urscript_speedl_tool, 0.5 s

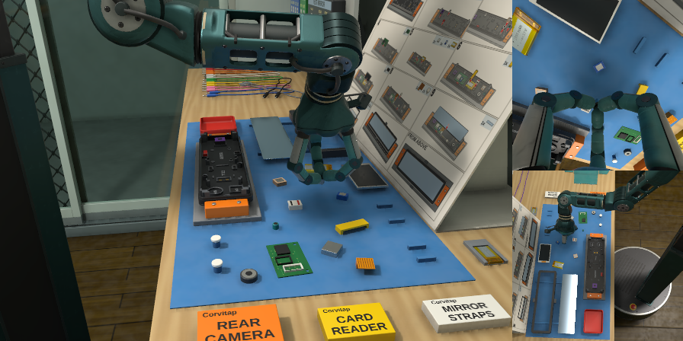R 103 323 669, 3 100 0, 8 -1 -100, 8, tips 0 -13 136, 9 5 134, -12 7 136. Base. Camera 370, -1 41 91, 100 2 0

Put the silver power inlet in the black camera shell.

speedl(in_tool([-0.029, -0.044, -0.007, -0.04, 0.25, -1.16]), a=5)
rq_move(255)
set_thumb([0.000, 0.000, 0.000])
set_index([0.000, 0.000, 0.000])
set_middle([0.000, 0.000, 0.000])
set_base([0.000, 0.000, 0.000])
